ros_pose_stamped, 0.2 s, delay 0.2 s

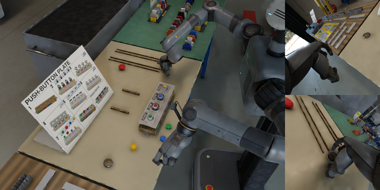R 501 -253 3, 1 -1 -100, 35 -94 1, 33, tips 17 13 110, 27 80 112, 6 44 75, -13 40 67. L 440 427 151, 0 1 -100, -58 -82 -1, 29, tips 17 -15 108, 27 -77 109, 6 -44 75, -13 -40 67. Base. Camera 455 949 991, 10 -70 -71, -99 -14 0
right_pose: {position: {x: 0.5006, y: -0.2526, z: 0.0028}, orientation: {x: 0.984, y: 0.176, z: 0.003, w: 0.007}}
right_gripper: {position: 0.0328}
right_thumb: {thumb_x: 0.0172, thumb_y: 0.0127, thumb_z: 0.1102}
right_index: {index_x: 0.0270, index_y: 0.0802, index_z: 0.1116}
right_middle: {middle_x: 0.0056, middle_y: 0.0438, middle_z: 0.0749}
right_ring: {ring_x: -0.0131, ring_y: 0.0403, ring_z: 0.0665}
left_pose: {position: {x: 0.4397, y: 0.4272, z: 0.1509}, orientation: {x: -0.953, y: 0.303, z: 0.001, w: 0.003}}
left_gripper: {position: 0.0287}
left_thumb: {thumb_x: 0.0174, thumb_y: -0.0151, thumb_z: 0.1080}
left_index: {index_x: 0.0267, index_y: -0.0768, index_z: 0.1091}
left_middle: {middle_x: 0.0056, middle_y: -0.0437, middle_z: 0.0749}
left_ring: {ring_x: -0.0131, ring_y: -0.0404, ring_z: 0.0666}
base: {forward: 0.0000, left: 0.0000, turn_left: 0.000}

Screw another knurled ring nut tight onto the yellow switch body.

right_pose: {position: {x: 0.5008, y: -0.2537, z: 0.0015}, orientation: {x: 0.984, y: 0.176, z: 0.001, w: 0.009}}
right_gripper: {position: 0.0255}
right_thumb: {thumb_x: 0.0172, thumb_y: 0.0177, thumb_z: 0.1070}
right_index: {index_x: 0.0270, index_y: 0.0751, index_z: 0.1086}
right_middle: {middle_x: 0.0056, middle_y: 0.0438, middle_z: 0.0750}
right_ring: {ring_x: -0.0131, ring_y: 0.0404, ring_z: 0.0673}
left_pose: {position: {x: 0.4398, y: 0.4270, z: 0.1508}, orientation: {x: -0.953, y: 0.303, z: 0.001, w: 0.003}}
left_gripper: {position: 0.0285}
left_thumb: {thumb_x: 0.0173, thumb_y: -0.0150, thumb_z: 0.1080}
left_index: {index_x: 0.0262, index_y: -0.0769, index_z: 0.1090}
left_middle: {middle_x: 0.0056, middle_y: -0.0441, middle_z: 0.0751}
left_ring: {ring_x: -0.0132, ring_y: -0.0405, ring_z: 0.0662}
